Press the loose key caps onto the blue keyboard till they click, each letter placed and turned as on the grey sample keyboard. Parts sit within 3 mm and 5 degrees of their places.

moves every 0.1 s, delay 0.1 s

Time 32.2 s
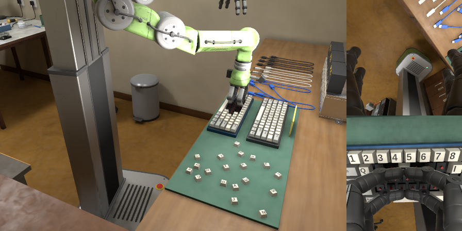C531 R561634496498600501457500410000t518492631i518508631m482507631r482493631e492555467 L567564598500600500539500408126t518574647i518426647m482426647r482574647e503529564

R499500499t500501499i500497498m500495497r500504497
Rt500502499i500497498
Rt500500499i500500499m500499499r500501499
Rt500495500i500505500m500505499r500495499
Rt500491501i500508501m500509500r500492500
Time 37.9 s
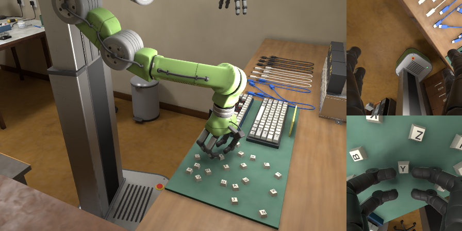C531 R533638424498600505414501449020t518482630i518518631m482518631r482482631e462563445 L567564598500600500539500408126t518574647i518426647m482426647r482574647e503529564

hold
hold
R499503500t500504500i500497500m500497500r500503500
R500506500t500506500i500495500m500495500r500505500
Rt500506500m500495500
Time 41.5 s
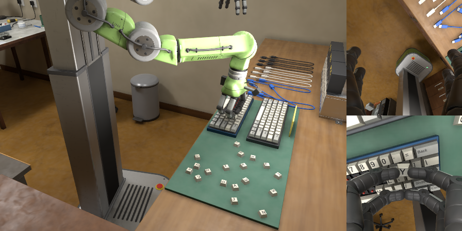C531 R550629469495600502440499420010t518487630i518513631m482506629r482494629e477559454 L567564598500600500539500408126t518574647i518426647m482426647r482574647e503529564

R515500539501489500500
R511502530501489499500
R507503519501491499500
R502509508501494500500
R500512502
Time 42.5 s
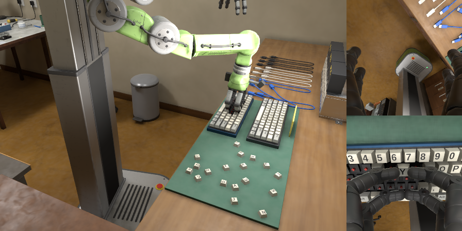C531 R557634487494600502457500410010t518487630i518513631m482506629r482494629e489557462 L567564598500600500539500408126t518574647i518426647m482426647r482574647e503529564

hold
R499500500t500503499i500496498m500498499
R499501500t500501500i500499500m500499500r500501500
Rt500499500i500501500m500501500r500499500
Rt500498500
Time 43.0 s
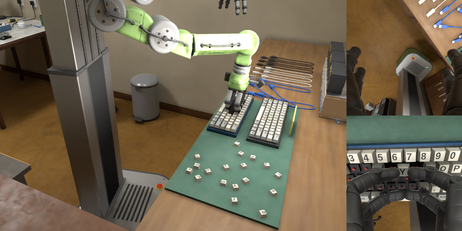C531 R557634488495600502457500410010t518487631i518513631m482507629r482493629e488557462 L567564598500600500539500408126t518574647i518426647m482426647r482574647e503529564

Rt500497500i500502500m500502500r500498500
Rt500497500i500503500m500507500r500493500
Rt500499500i500502500r500493501
Rm500506501
R499499499t500505500i500497500m500497501r500503501
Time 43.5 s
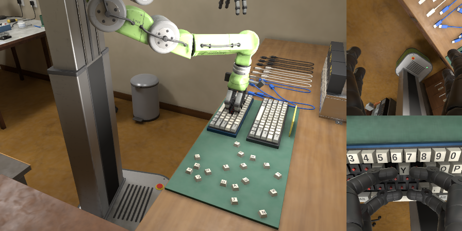C531 R557634488495600502457500410016t518484631i518515631m482512630r482488630e488557462 L567564598500600500539500408126t518574647i518426647m482426647r482574647e503529564

R499496499t500507500i500495500m500496501
R499493499500500501500i500495500
R497492500502500504500t500502499i500497499m500498499r500502499
R496494500504500507500t500503498i500494497m500495497r500505497
R497497500503500506500t500499499i500498499m500499499r500501499
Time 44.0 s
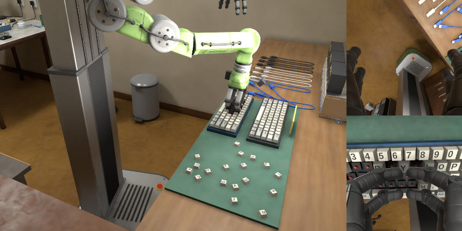C531 R557632488493600503457500410004t518490631i518511631m482510631r482491631e489556462 L567564598500600500539500408126t518574647i518426647m482426647r482574647e503529564

R499500500t500501499i500496498m500496498r500504498
Rt500499501i500501501m500502501r500498501
R499501499
Rr500498502
R499501499m500501501
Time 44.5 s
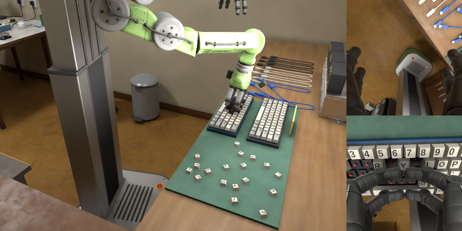C531 R557632488487599506457500409002t518491630i518508630m482508630r482492629e492554462 L567564598500600500539500408126t518574647i518426647m482426647r482574647e503529564

hold
hold
hold
hold
R498501499
R498507499
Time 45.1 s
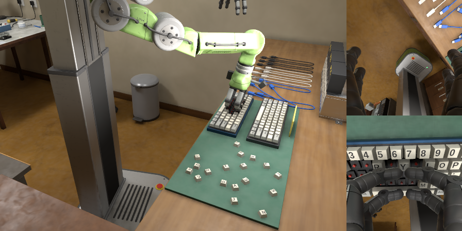C531 R557632488487599506457500410003t518490630i518509630m482510630r482491631e492554462 L567564598500600500539500408126t518574647i518426647m482426647r482574647e503529564

R498513499
R499510499
R497506499t500499502i500501502
R498497498t500498502i500502502r500501499
R498489498t500500501i500499501m500496498r500504498
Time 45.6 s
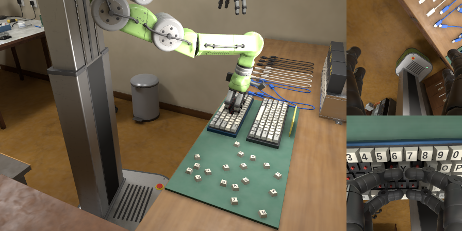C531 R557634488488599505457500410001t518491629i518509629m482510630r482491631e492555462 L567564598500600500539500408126t518574647i518426647m482426647r482574647e503529564

R499489499t500503499i500495498m500493496r500507496
Rt500500501i500500501m500500501r500499501e500494499
Ri500501501m500502501r500497501
R498498499
hold
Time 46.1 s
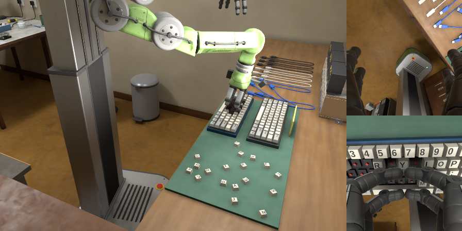C531 R556631488487599506457500410002t518491631i518509630m482508630r482492630e492554462 L567564598500600500539500408126t518574647i518426647m482426647r482574647e503529564

R499499497501501500500t500498500i500503500m500503500r500497500
R500498488500504499500t500492500i500509500m500509500r500492500
R501496476500508499500r500492500
R501496461500511499500
R501497451499511499500
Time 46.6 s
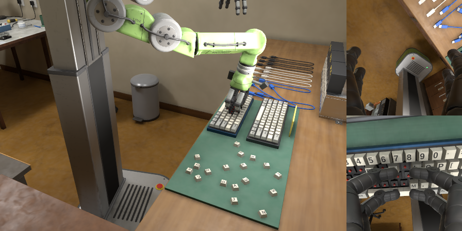C531 R557630481489599507451500413017t518483631i518516630m482516630r482484630e490555460 L567564598500600500539500408126t518574647i518426647m482426647r482574647e503529564

R502499446499511499500
R503500445499510499500
R502502445499511499500
R502502446499511499500
R502502446498510499500
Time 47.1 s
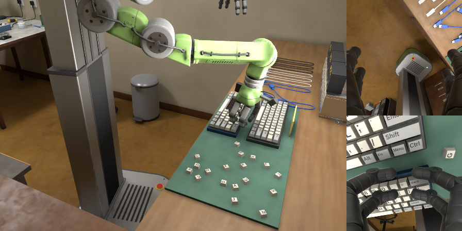C531 R559630454492599508434501425020t518482631i518518630m482518630r482482630e487556450 L567564598500600500539500408126t518574647i518426647m482426647r482574647e503529564

R503502445498510499500
R503503445498511499500
R502504446499511500500
R503504445499511499500
R503505445498510499500
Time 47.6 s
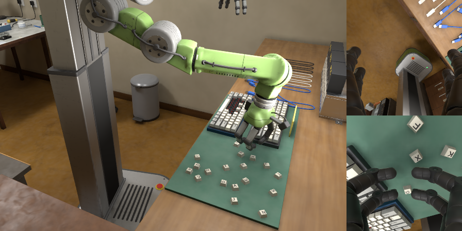C531 R561632425494600508421500439020t518482631i518518630m482518630r482482630e490556440 L567564598500600500539500408126t518574647i518426647m482426647r482574647e503529564

R502506445498510499500e514491476
R502506446498511499500
R503506447498511499500
R503507451498511499500
R503507463498511499500
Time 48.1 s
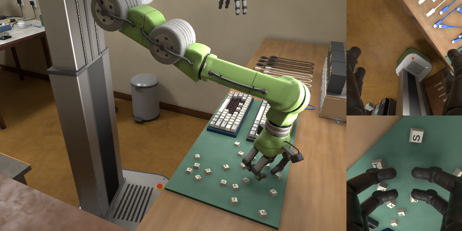C531 R563636397497600507411500455020t518482631i518518630m482518630r482482630e498551427 L567564598500600500539500408126t518574647i518426647m482426647r482574647e503529564

R501506475498510499500
R500503488
R499500497499502499500
hold
hold
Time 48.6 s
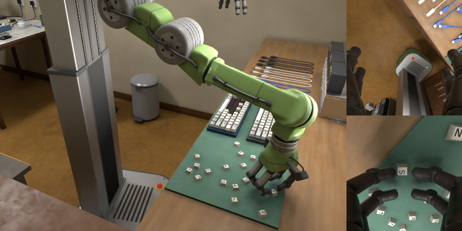C531 R564638388498600506406500466020t518482631i518518630m482518630r482482630e501549420 L567564597500600500539500408126t518574647i518426647m482426647r482574647e503529564

R500499500
hold
R499501500t500506500i500495500m500495500r500505500
R499504501
R499505501500501500500t500506500
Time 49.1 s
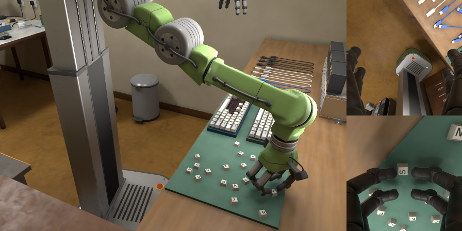C531 R564639388498600505406500465015t518485631i518516630m482516630r482484630e501549420 L567564598500600500539500408126t518574647i518426647m482426647r482574647e503529564

Rt500504500i500495500m500495500r500505500
Rt500498500i500500501m500495500r500505500
Rm500495500r500505500
Ri500500499m500495500r500505500
Rm500495500r500505500
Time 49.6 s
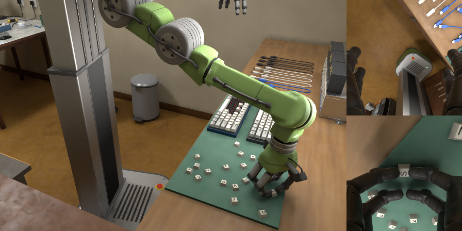C531 R564640388498600505406500466011t518486631i518514631m482509630r482491631e502549420 L567564598500600500539500408126t518574647i518426647m482426647r482574647e503529564

Rt500501499i500498499m500499499r500501499
Rt500504498i500495498m500497497r500503497
Ri500494498r500503497
R499499500m500497498
hold
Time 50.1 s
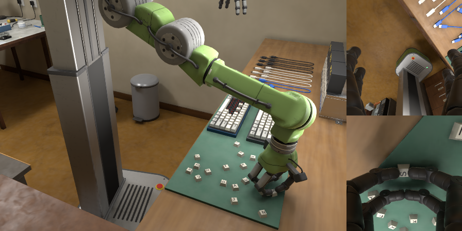C531 R564640388498600505406500466010t518487630i518513630m482507629r482494629e502549420 L567564598500600500539500408126t518574647i518426647m482426647r482574647e503529564

hold
R499498500
R499495500
R499492500
R498491501
R498493500
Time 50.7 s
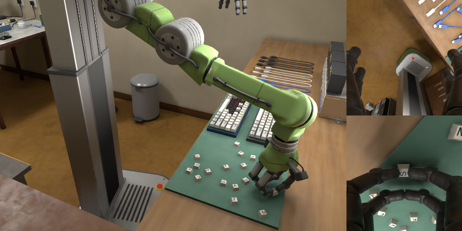C531 R564638388498600505406500466010t518487631i518513631m482507629r482494629e502549420 L567564598500600500539500408126t518574647i518426647m482426647r482574647e503529564

R499496500
hold
hold
hold
hold
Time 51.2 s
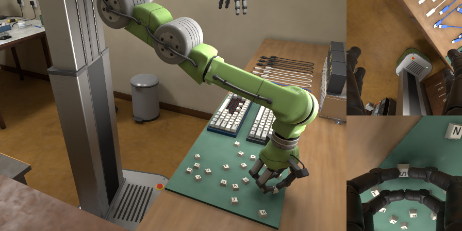C531 R564637388498600505406500466010t518487631i518513631m482507629r482494629e501549420 L567564598500600500539500408126t518574647i518426647m482426647r482574647e503529564

hold
R498499501
hold
R499499501
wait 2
R499496511500503500500
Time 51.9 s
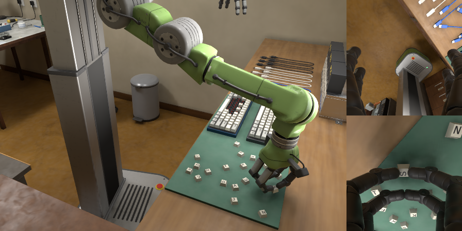C531 R564637388498600505406500466010t518487631i518513631m482507629r482494629e501549421 L567564598500600500539500408126t518574647i518426647m482426647r482574647e503529564

R499493525500507500500
R499492540500509500500
R500491548500509500500
R500492553500509501500
R500494554500509501500
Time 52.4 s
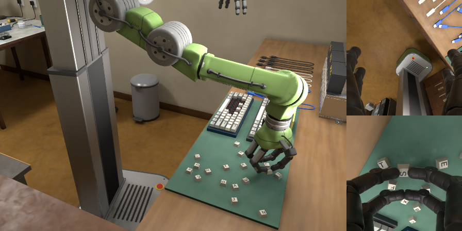C531 R565633406499600505402500478010t518487631i518513631m482507629r482494629e496553429 L567564598500600500539500408126t518574647i518426647m482426647r482574647e503529564

R501495554501509500500
R501495553501509500500
R500495552501509500500
R499495553501509500500
R499496553501509500500
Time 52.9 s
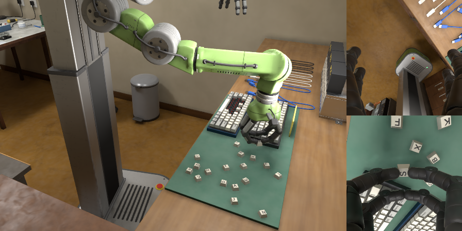C531 R565631433500600505400500495010t518487631i518513631m482507629r482494629e490557442 L567564598500600500539500408126t518574647i518426647m482426647r482574647e503529564

R500496553501509501500
R501497552501509500500
R501498552501509500500
R500498552501509500500
R500497552501509500500
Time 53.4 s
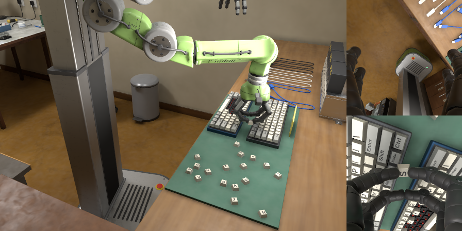C531 R566629461500600505401499511010t518487631i518513631m482507629r482494629e489559451 L567564598500600500539500408126t518574647i518426647m482426647r482574647e503529564

R500498552500509500500
R500498552500509500500
R500498552501509500500
R500499551501509500500
R499500550501509500500
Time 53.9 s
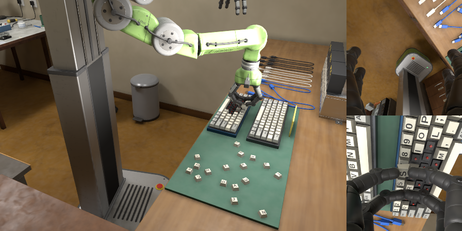C531 R566629489500600505404499528010t518487631i518513631m482507629r482494629e492558462 L567564598500600500539500408126t518574647i518426647m482426647r482574647e503529564

R499501546501508500500
R500502535501509499500
R500504523501508499500
R499509511501505500500
R499512503501502500500
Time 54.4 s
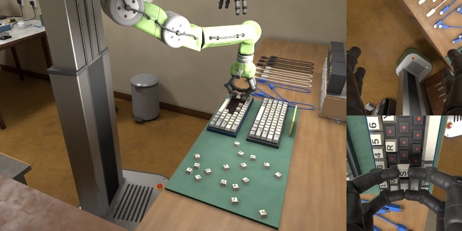C531 R566631508501600505409499542010t518487631i518513631m482507629r482494629e496555471 L567564598500600500539500408126t518574647i518426647m482426647r482574647e503529564

R499509499
R499503498
hold
hold
hold
hold
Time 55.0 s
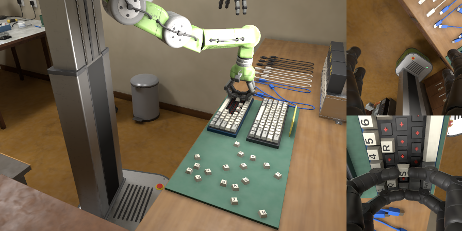C531 R567634508501600505409499542010t518487631i518513631m482507629r482494629e497556472 L567564598500600500539500408126t518574647i518426647m482426647r482574647e503529564

hold
R499499498
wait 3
R499500500t500502500i500497499m500499500r500501500
R499501500t500499500i500499500m500499500r500501500
R498500499500500499500i500501500m500501500r500499500
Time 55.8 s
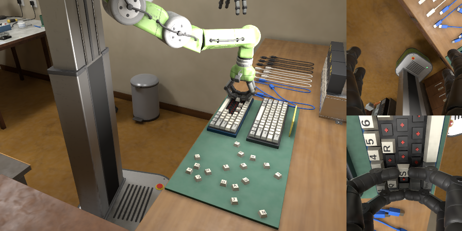C531 R567634508501600505409499542010t518487631i518513631m482507630r482493630e497556472 L567564598500600500539500408126t518574647i518426647m482426647r482574647e503529564

Rt500498500i500502500m500502500r500498500
R499499499t500497500i500504500m500507500r500493500
Rt500498500i500502500r500493501
Rm500506501r500494501
Rt500501500
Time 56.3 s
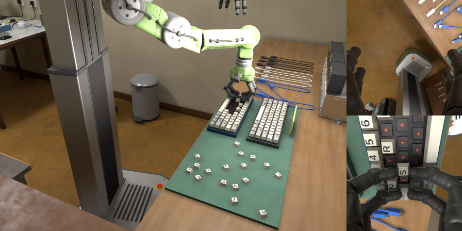C531 R567634508502600505409500542015t518484631i518515631m482513630r482487630e497556472 L567564598500600500539500408126t518574647i518426647m482426647r482574647e503529564

Rt500505500i500497500m500498501r500503500
R499496499t500507500i500495500m500495500r500505500
R498493500501500500500i500495500m500495500
R499492501504500498500t500501499i500498499m500498499r500502499
R499494502507500496500t500503498i500495497m500495497r500505497
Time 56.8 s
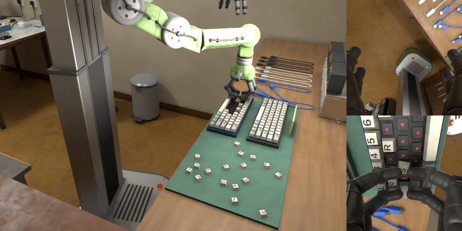C531 R567633508502600506409499542005t518490631i518511631m482510630r482490631e497556472 L567564598500600500539500408126t518574647i518426647m482426647r482574647e503529564

R500497501506500496500t500505497i500492496m500492496r500508496
Rt500500501i500499501m500500501r500500501
R499500499t500499501i500500501m500500501r500500501
R499501500t500498502i500503502m500503502r500497502
R499501500
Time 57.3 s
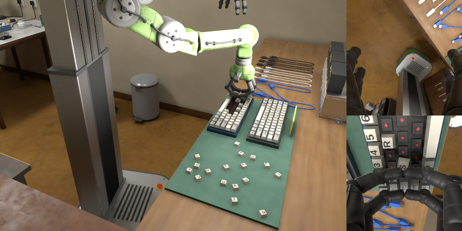C531 R567632509506599513409500542000t518491630i518508630m482508630r482493630e493558469 L567564598500600500539500408126t518574647i518426647m482426647r482574647e503529564

R499501500
hold
hold
hold
Rt500495500i500505500m500505500r500494500
Rt500494500i500506500m500506500
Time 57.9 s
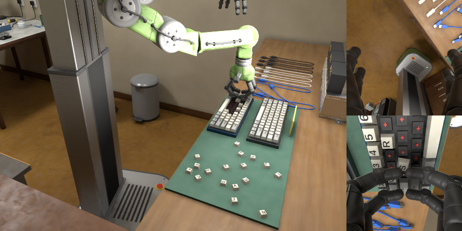C531 R567632509506599513409500542003t518491631i518509630m482509631r482491631e493559469 L567564598500600500539500408126t518574647i518426647m482426647r482574647e503529564

hold
hold
hold
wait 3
R498503497494500503500
R498505496489500506500
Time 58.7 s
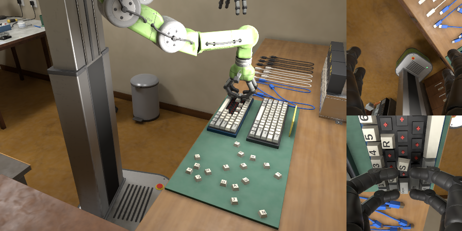C531 R567632509506599513409500542014t518485631i518515630m482515631r482485631e493559469 L567564598500600500539500408126t518574647i518426647m482426647r482574647e503529564

R499503498491500504500
hold
hold
hold
hold
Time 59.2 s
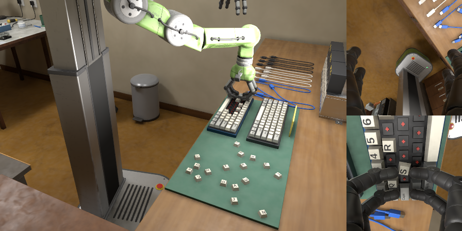C531 R567634508501600502409500542014t518485631i518515630m482515631r482485631e498555473 L567564598500600500539500408126t518574647i518426647m482426647r482574647e503529564

hold
R499499499t500506500i500495500m500495500r500505500
hold
Rt500506500m500495500r500505500
Rt500500499i500499500m500495500r500505500
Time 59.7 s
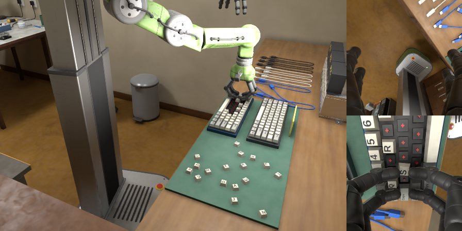C531 R567634508501600502409500542008t518488631i518513631m482512631r482488631e498555473 L567564598500600500539500408126t518574647i518426647m482426647r482574647e503529564

Rt500499499m500495500r500505500
Ri500500499m500495500r500505500
Rt500501499i500498499m500499499r500501499
Rt500503499i500496498m500498498r500502498
hold
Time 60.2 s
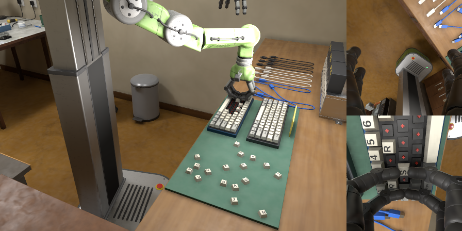C531 R567634508501600502409500542008t518488631i518512631m482507631r482493631e498555473 L567564598500600500539500408126t518574647i518426647m482426647r482574647e503529564

hold
hold
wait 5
Rt500501499i500498499m500499499r500501499
Rt500499500i500499500m500499500r500501500
Ri500501500m500501500r500499500
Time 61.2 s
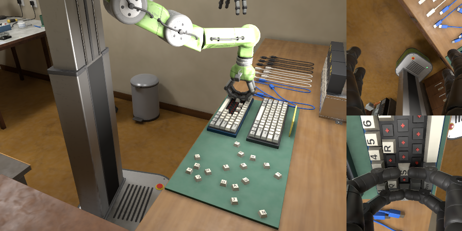C531 R567634508501600502409500542008t518488631i518512631m482507630r482493630e498555473 L567564598500600500539500408126t518574647i518426647m482426647r482574647e503529564

Rt500498500i500502500m500502500r500498500
Rt500497500i500504500m500506500r500494500
Rt500497500m500507500r500493500
Ri500501500
Rr500496501
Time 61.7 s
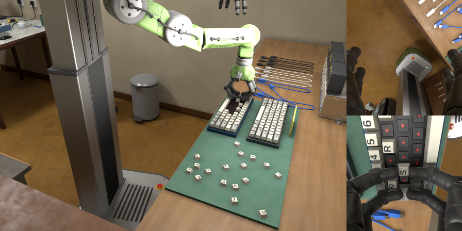C531 R567634508501600502409500542014t518485631i518515631m482511630r482489630e498555473 L567564598500600500539500408126t518574647i518426647m482426647r482574647e503529564

hold
hold
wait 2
R499496499t500506500i500495500m500496501r500505500
R499493500501500500500
R499492501506500498500i500495500m500495501r500505500
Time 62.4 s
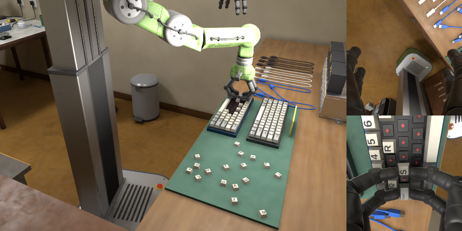C531 R567633508501600502409500542010t518487631i518513631m482513631r482487631e498555473 L567564598500600500539500408126t518574647i518426647m482426647r482574647e503529564

R500494502511500495500t500501499i500498499m500498499r500502499
R499498500509500496500t500503498i500495497m500495497r500505497
Rt500500499i500499499m500498499r500501499
Rt500501499i500496498m500496498r500504498
R499501500t500499501i500501502m500501501r500498502
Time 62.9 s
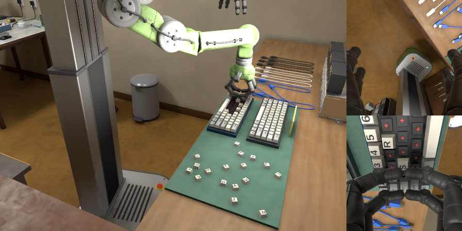C531 R567632509506599513409500542001t518491630i518508629m482508629r482492629e494558469 L567564598500600500539500408126t518574647i518426647m482426647r482574647e503529564

R499502500
Ri500502502
Rm500501501
hold
hold
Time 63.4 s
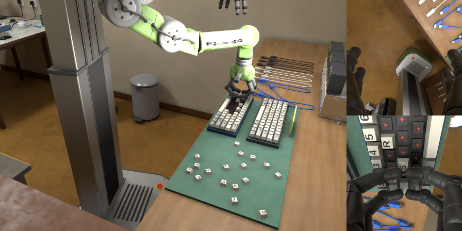C531 R567632509505599513409499542002t518490630i518509631m482509630r482491631e494558469 L567564598500600500539500408126t518574647i518426647m482426647r482574647e503529564

hold
R499500499
R499501499500500499500
R499507499
R499512499
R499510499
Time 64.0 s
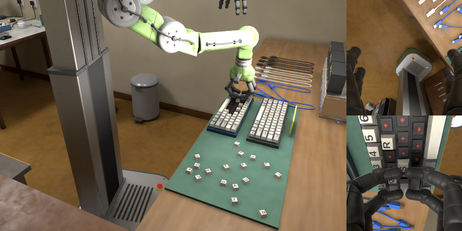C531 R567633509506599513409500542002t518491630i518509630m482509631r482490631e494559469 L567564598500600500539500408126t518574647i518426647m482426647r482574647e503529564

R498507499
R498499499t500499503
R498490499i500501503
R498489499
hold
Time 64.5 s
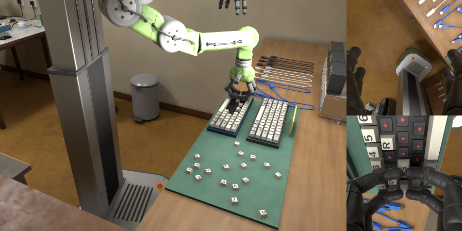C531 R567633509506599512409500542003t518491631i518509631m482509631r482490631e494558469 L567564598500600500539500408126t518574647i518426647m482426647r482574647e503529564

Rt500500499i500500499
hold
R499499497t500498499i500502499m500503500r500498500
R499498487499504500500t500492500i500508500m500508500r500492500
R499496474499508500500t500492500i500508500m500508500
